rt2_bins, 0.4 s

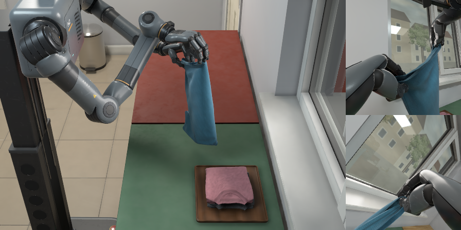R 566 -54 481, 53 -33 -78, 67 -41 62, 0, tips 16 46 120, 24 58 125, 6 59 124, -13 54 121. L 512 135 345, 40 -77 -49, -74 4 -67, 0, tips 17 -43 121, 24 -57 124, 6 -55 123, -13 -51 121. Base. Camera 507 -1435 1224, -3 81 -58, 100 2 -1

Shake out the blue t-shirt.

0 127 134 125 128 129 135 255 128 128 128 128 128 128 128 128 128 128 128 128 135 146 141 176 103 105 255 128 128 128 128 128 128 128 128 128 128 128 128 128 128 128
